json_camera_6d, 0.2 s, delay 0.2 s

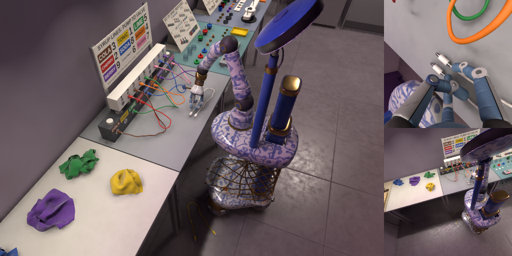R 8 -137 1850, -24 92 30, 39 -19 90, 26, tips 0 28 102, 15 9 146, -15 8 147. Base. Camera 2169, -1 -67 -74
{"arm": {"position": [0.008, -0.137, 1.850], "rotation": [-0.889, -0.330, 0.318, 0.392, -0.191, 0.900], "gripper": 0.026, "thumb": [0.000, 0.028, 0.102], "index": [0.015, 0.009, 0.146], "middle": [-0.015, 0.008, 0.147]}, "base": [0.000, 0.000, 0.000]}

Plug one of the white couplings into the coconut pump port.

{"arm": {"position": [0.003, -0.121, 1.851], "rotation": [-0.882, -0.339, 0.326, 0.403, -0.187, 0.896], "gripper": 0.026, "thumb": [0.000, 0.028, 0.102], "index": [0.015, 0.009, 0.146], "middle": [-0.015, 0.009, 0.146]}, "base": [0.000, 0.000, 0.000]}
